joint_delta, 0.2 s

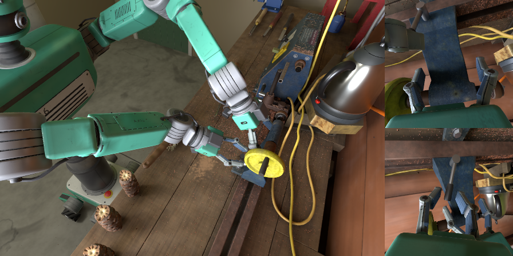R joints 119 -7 49 80 -132 -45 133, 693 77 987, 88 19 -44, -4 94 34, 34. L joints 125 9 44 72 101 40 -125, 749 126 1028, 67 -6 -74, 10 100 0, 100. Torso joints 241. Camera 686 -279 1527, -24 57 -78, 92 39 1

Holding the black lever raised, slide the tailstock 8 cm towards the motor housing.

R548535512587498474522500 L556518493559513509513500
